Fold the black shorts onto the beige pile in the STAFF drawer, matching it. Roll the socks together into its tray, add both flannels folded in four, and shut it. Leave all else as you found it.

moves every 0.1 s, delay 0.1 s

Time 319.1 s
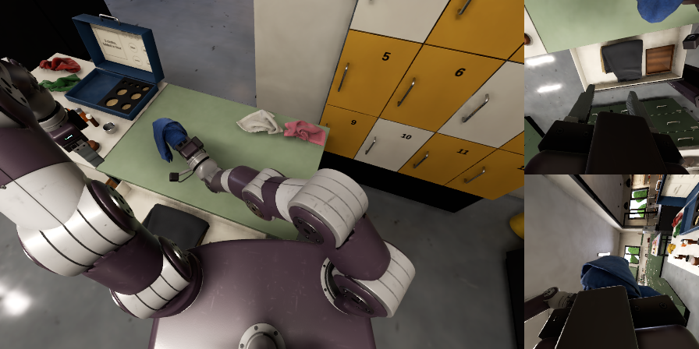C560 R423638373431464563483592534009e501612302 L386630340500600501574500433060e426539292 E500560

hold
hold
hold
hold
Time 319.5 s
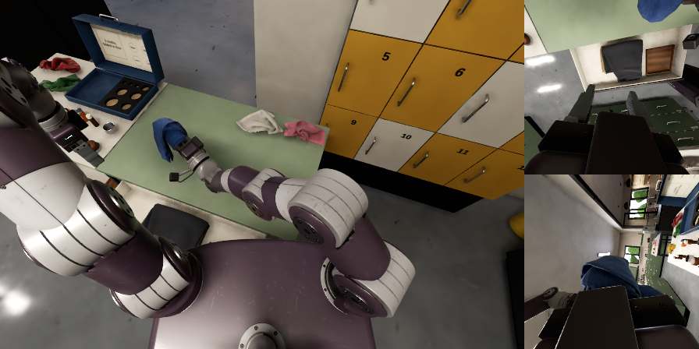C560 R423638373431464563483592534009e501612302 L386630340500600501574500433060e426539292 E500560

hold
hold
hold
hold
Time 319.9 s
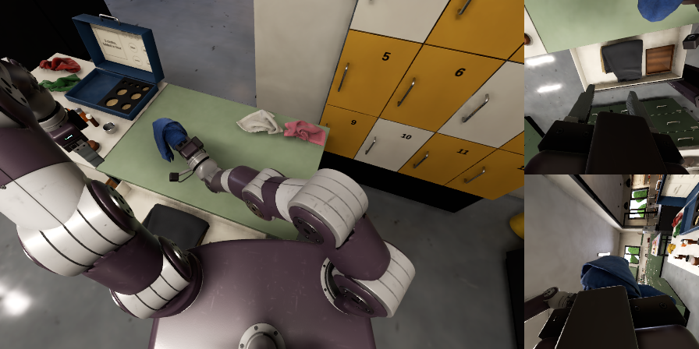C560 R423638373431464563483592534009e501612302 L386630340500600501574500433060e426539292 E500560

hold
hold
hold
hold
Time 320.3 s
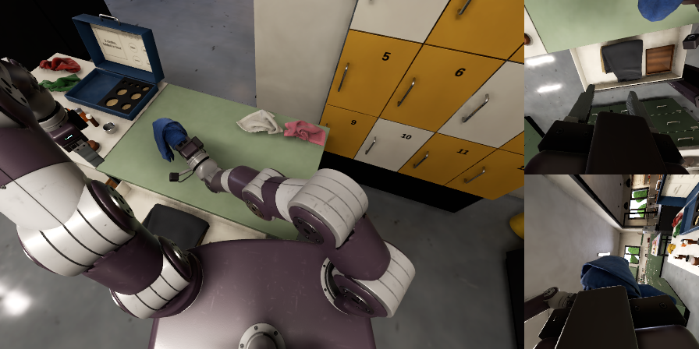C560 R423638373431464563483592534009e501612302 L386630340500600501574500433060e426539292 E500560

hold
hold
hold
hold
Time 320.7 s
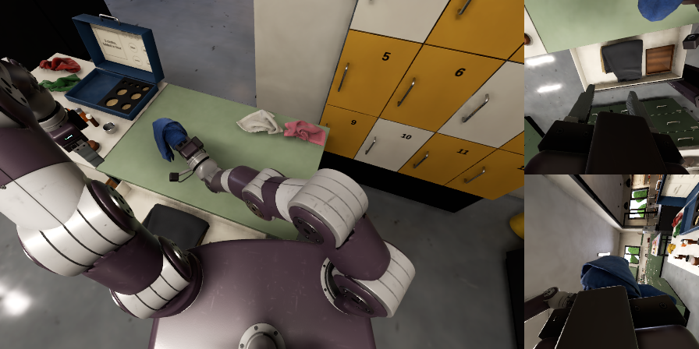C560 R423638373431464563483592534009e501612302 L386630340500600501574500433060e426539292 E500560

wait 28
L508497503500507502503
L514496507499515504506
L517496508499517504500
L517497508500517504503
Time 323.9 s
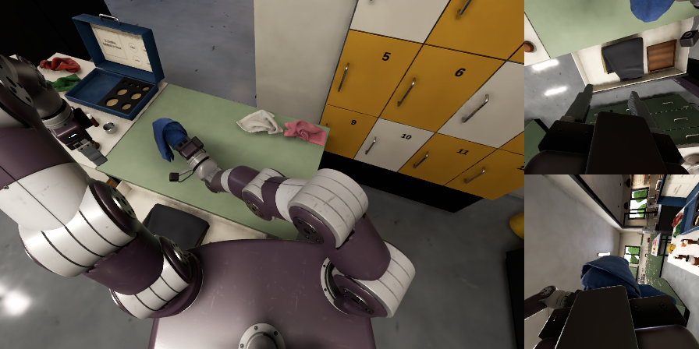C560 R423638373431464563483592534009e502612302 L389629341497600500566502425066e428538292 E500560

L516498508500517505500
L516498507500516505500
L516498507500516504500
L517498508500516504505
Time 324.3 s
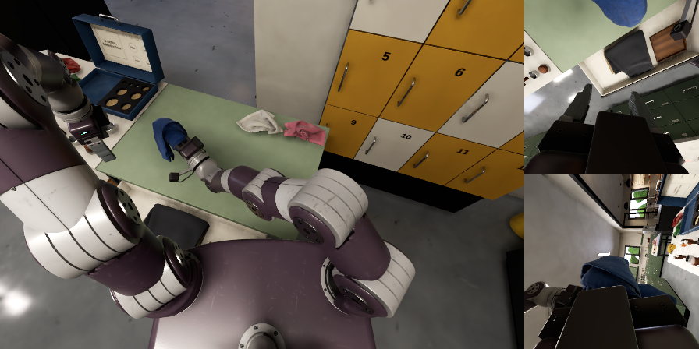C560 R423638373431464563483592534009e501612302 L395628345490600501544505410069e433537292 E500560

L517497508500517504500
L517497509500517504503
L517498508500516504500
L517498508500516504503
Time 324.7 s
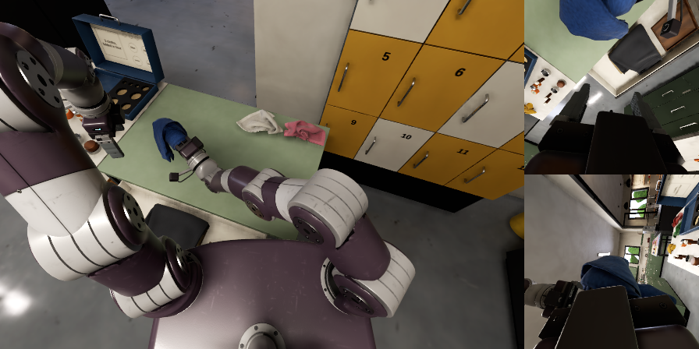C560 R423638373431464563483592534009e501612302 L402628349485599504519507402077e437536292 E500560

L516497508500517505500
L516497508500516505503
L517498508500516504500
L517498509500517504503
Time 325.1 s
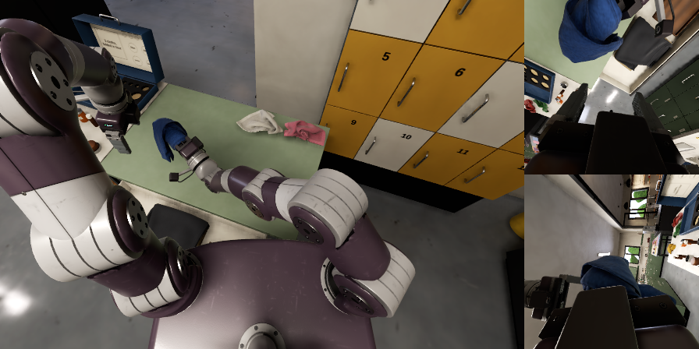C560 R423638373431464563483592534009e501612302 L409627354479597508493507400083e441535291 E500560

L517498509501517504500
L517497509501516504500
L517497508500516504500
L517498508500516504505
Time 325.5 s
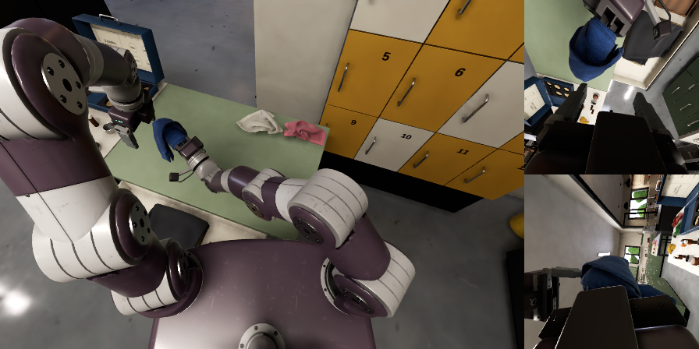C560 R423638373431464563483592534009e501612302 L416627358476596515467506406086e444535291 E500560

L517498508500516504500
L517497509500517504503
L517497509500517505500
L516498508500515504500
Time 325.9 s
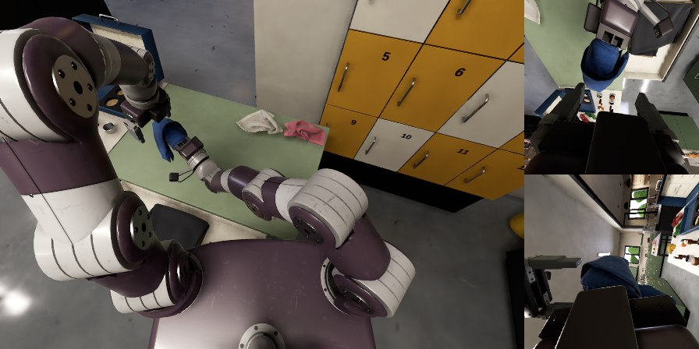C560 R423638373431464563483592534009e501612302 L423626362474594521444503417094e447535291 E500560

L511498504500509502500
hold
hold
hold
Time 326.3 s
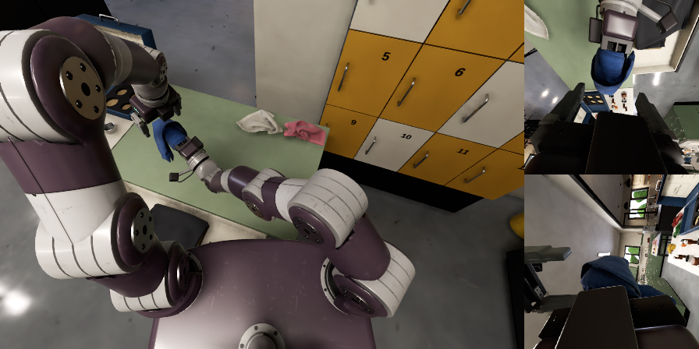C560 R423638373431464563483592534009e501612302 L428626365474593524432500426094e448535291 E500560

hold
hold
hold
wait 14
L498510501
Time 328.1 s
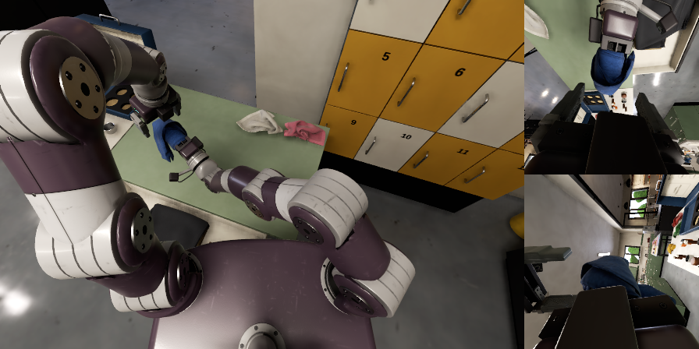C560 R423638373431464563483592534009e501612302 L428626365474593524433500426094e448535291 E500560

L496520503
L495523504
L495523505
L495523504
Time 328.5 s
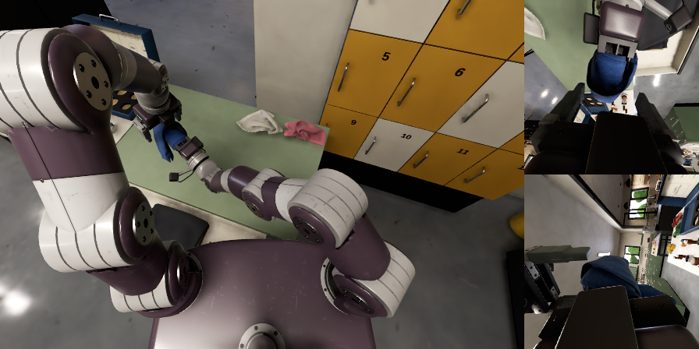C560 R423638373431464563483592534009e501612302 L425634366474594524433500426094e447537296 E500560

L496522503501500501494
L498521503
L500518503500500500483
L502510503
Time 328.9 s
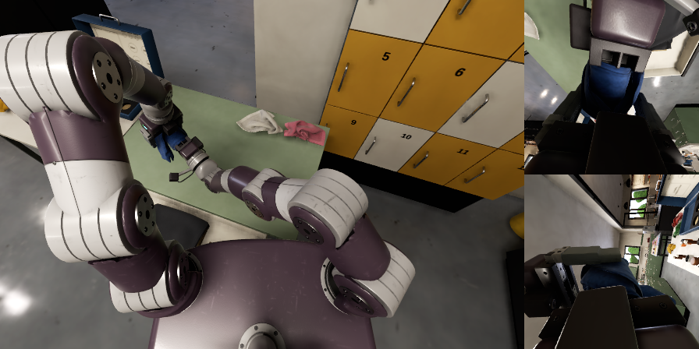C560 R423638373431464563483592534009e501612302 L424645369474593524433500426076e445542303 E500560

L503504502500500500490
R501498499 L504500502501500500490
L503499501500500500496
L502499500
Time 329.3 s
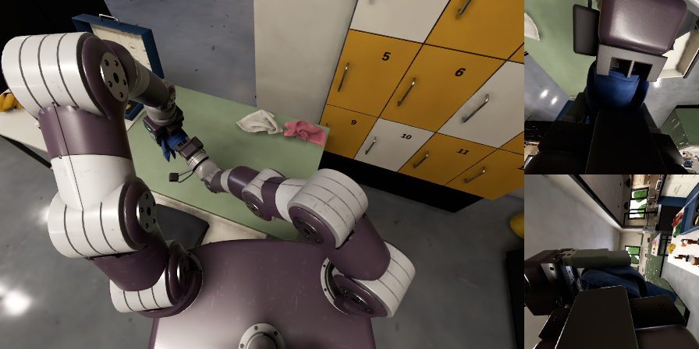C560 R423638373431464563483592534009e501612302 L425647370474593524433501426062e445543306 E500560

hold
hold
L501499499
L501499499501500501497
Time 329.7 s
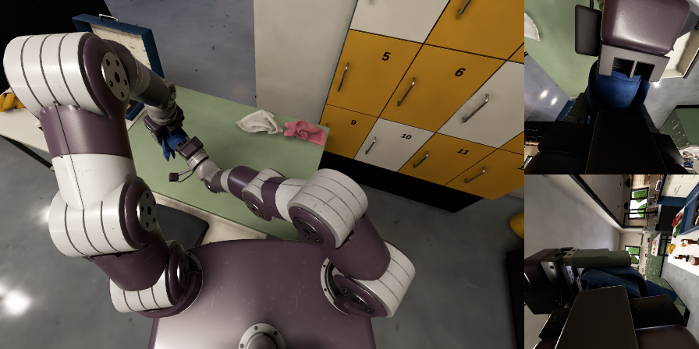C560 R423638373431464563483592534009e501612302 L425647370474594524433500426062e446544306 E500560

L501499499501500501496
L502499498500500500500
L501499498500500500497
L501499499500500500500
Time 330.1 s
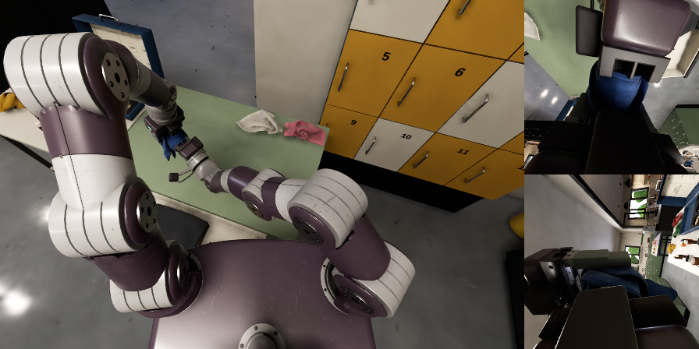C560 R423638373431464563483592534009e501612302 L425647370474593525433501426056e446544306 E500560

hold
hold
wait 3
R501499499500500500510
R501499499500500500506
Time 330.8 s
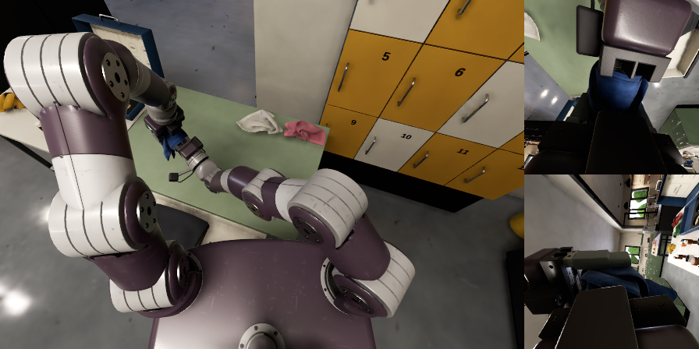C560 R423638373431464563483592534011e501612302 L425647370474593525433501426056e446544306 E500560

L501499499500500500497
R504500497 L501499499500500500509
R507501494 L501499499500500500497
R508502493
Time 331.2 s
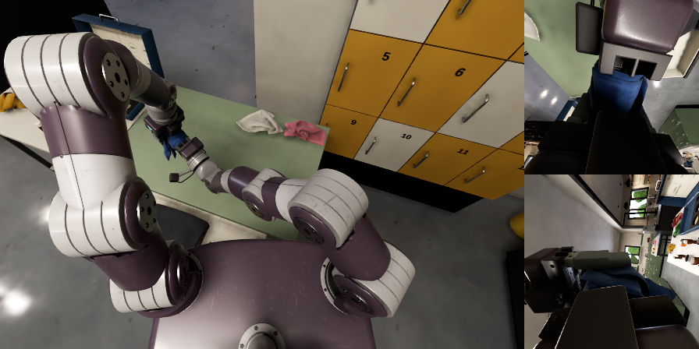C560 R423638372431464563483593534014e501612302 L425647370474593524433500426055e446544306 E500560

R508502493
R508503493
R509503492
R508503492 L500499499500500500497
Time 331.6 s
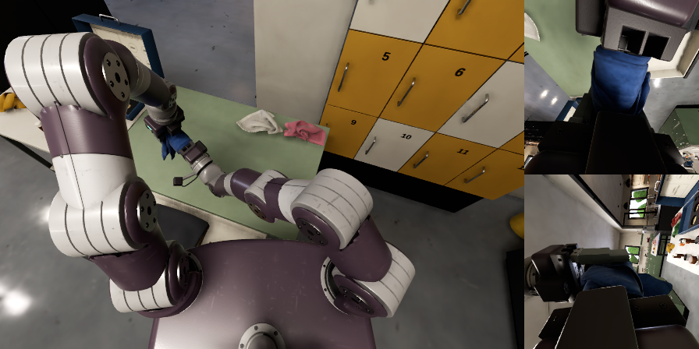C560 R426639369431464563483593534014e502611301 L425647370474593524433500426051e446544306 E500560

R508502493 L501499498500500500496
R508502494
R508502494 L501498499500500501497
R506501495
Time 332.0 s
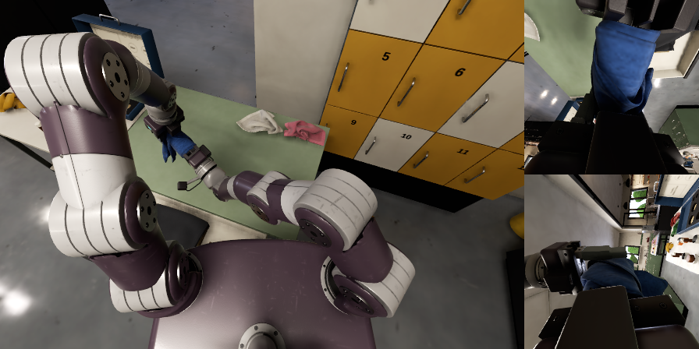C560 R429641367431465563483593534014e504611300 L425647370474593524433500426045e446544306 E500560

L501499499500500500497
hold
L501499498500500500497
hold
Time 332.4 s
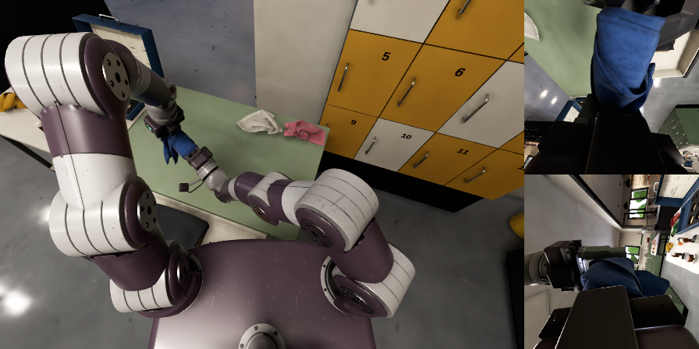C560 R430641366431464563483593534014e504611299 L425647371474593524433500426039e446544306 E500560

L501499499500500500497
L501499499
L501499498501500500497
hold
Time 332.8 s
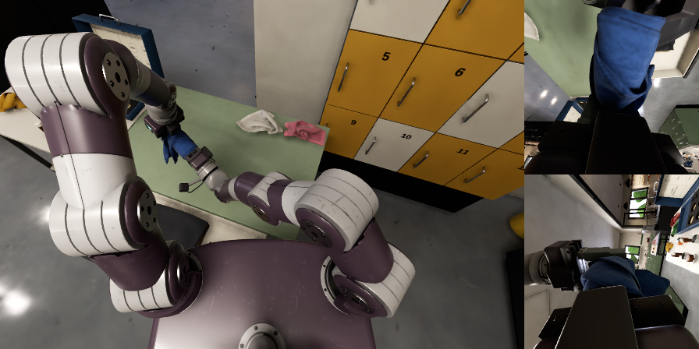C560 R430641366431464563483592534014e504611299 L425647371474593524433500426033e446544307 E500560

L501499498500500500497
hold
L501499499500500500497
hold
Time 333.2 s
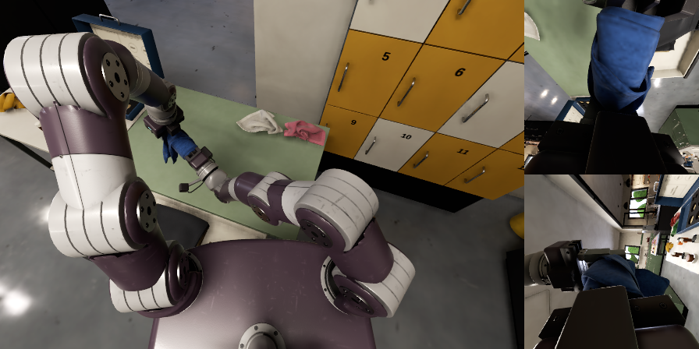C560 R430641366431464563483592534014e504611299 L425647371474593525433501426029e445544306 E500560

L501499498500501501497
hold
L502499498500500500500
hold
hold
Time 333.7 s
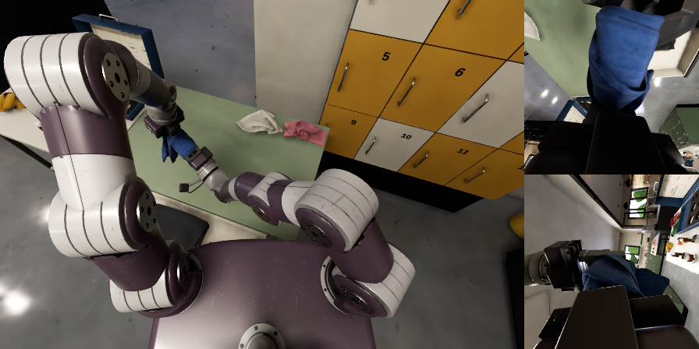C560 R430641366431464563483592534014e504611299 L425647371474593525432500426026e446544306 E500560

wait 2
L501499498500500500530
R499498501
R498497502 L502499499500500500518
R496496503
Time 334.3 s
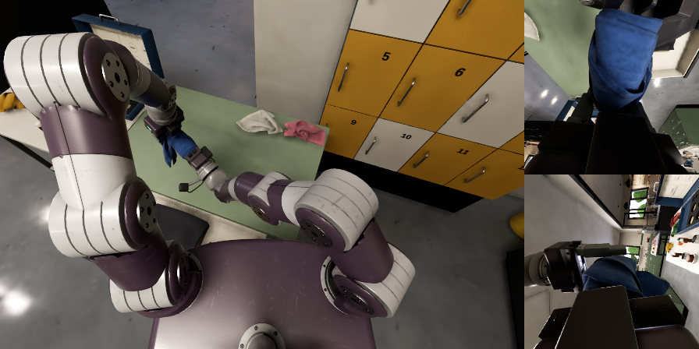C560 R430641366431464563483592534015e504611299 L425647370474593524433500426056e445544306 E500560

R494494505 L501498499500500500503
R493494505
R494495505 L501499499
R494495506
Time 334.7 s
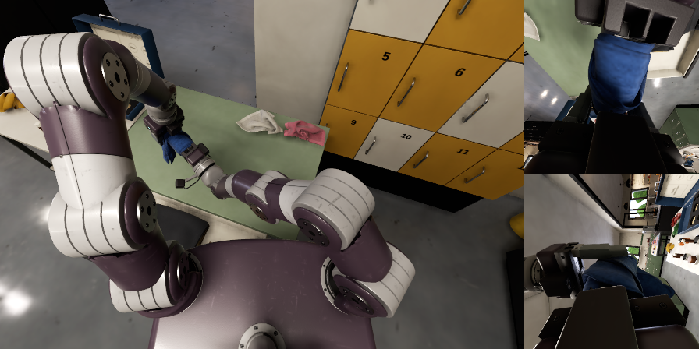C560 R427640369431464563483592534015e503611300 L425647370474593524433500426061e446544306 E500560

R494495506 L501499499500500500505
R494495505
R494494505
R497497503
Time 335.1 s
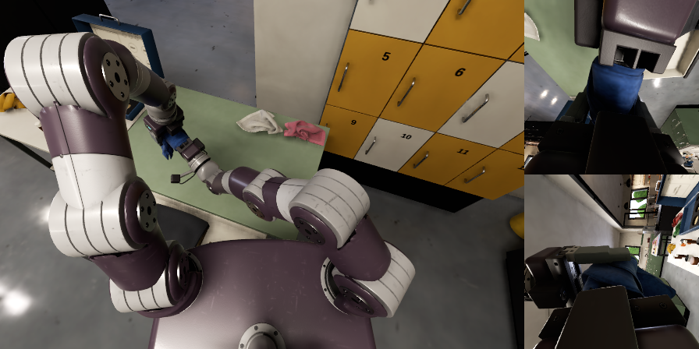C560 R424638372431464563483592534015e501612302 L425647370474593524433500426066e446544306 E500560

R500498500
hold
hold
hold
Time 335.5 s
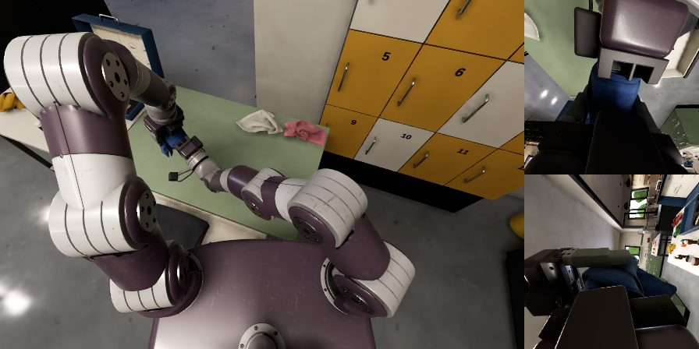C560 R422637373431464563483592534015e501612302 L425647370474593524433500426066e446544306 E500560

R501499499500500500509
hold
R502499498500500500509
hold
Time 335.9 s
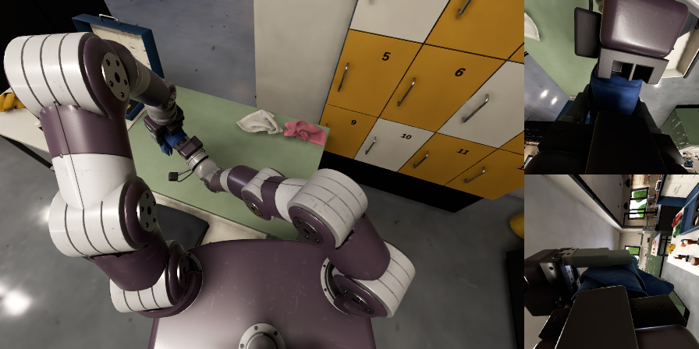C560 R422638373431464563483593534023e501612302 L425647370474593524433500426066e446544306 E500560

R502499498
hold
hold
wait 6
R501499498500500500490
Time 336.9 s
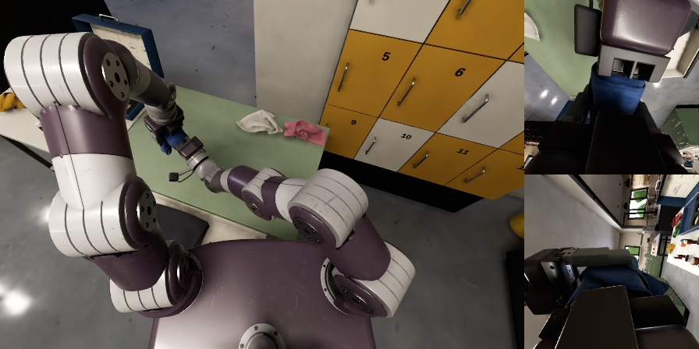C560 R423638373431465563483593534031e501612302 L425647370474593524433500426066e446544306 E500560

R501499498500500500490
R501498499500500501495
hold
R502499499
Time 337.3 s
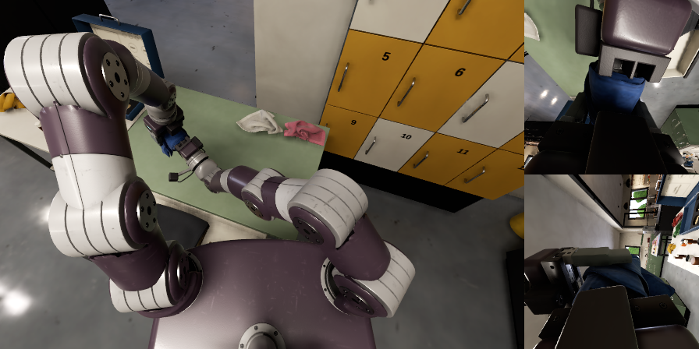C560 R423638373431464563483593534016e501612302 L425647370474593524433500426066e446544306 E500560

hold
hold
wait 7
L502499499500500500497
L502499499500500500496
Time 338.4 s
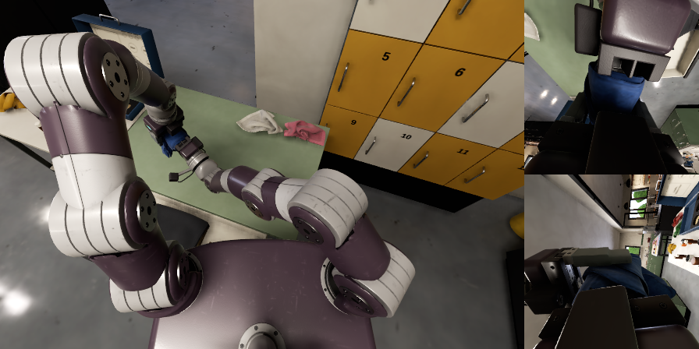C560 R423638373431464563483593534016e501612302 L425647370474593524433500426066e446544306 E500560

hold
L501499498500500501497
hold
L501499499500500500497
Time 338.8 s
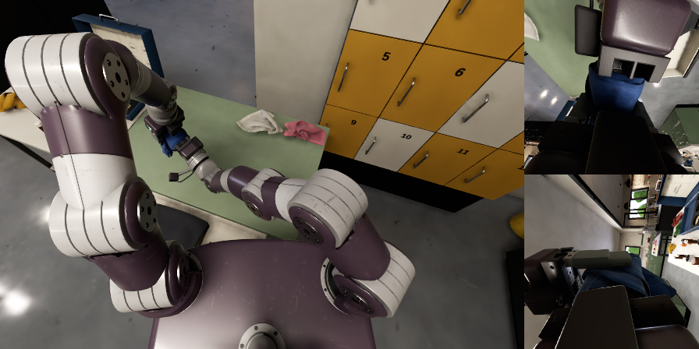C560 R423638373431464563483593534016e501612302 L425647370473593524433500426059e446544306 E500560

hold
L501498499501500500497
hold
L501499498500500500497
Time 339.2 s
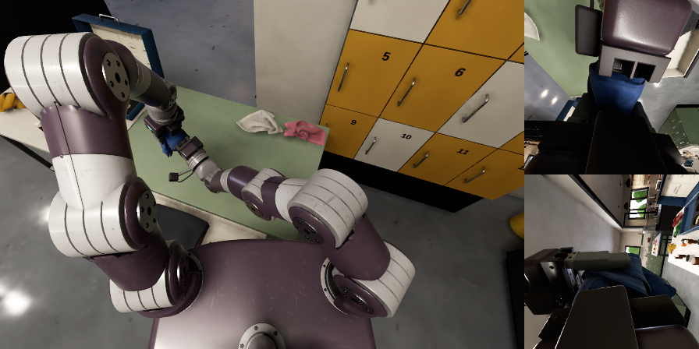C560 R423638373431464563483593534016e501612302 L425647370474593525433501426054e446544306 E500560

hold
L501499499500500500497
hold
hold
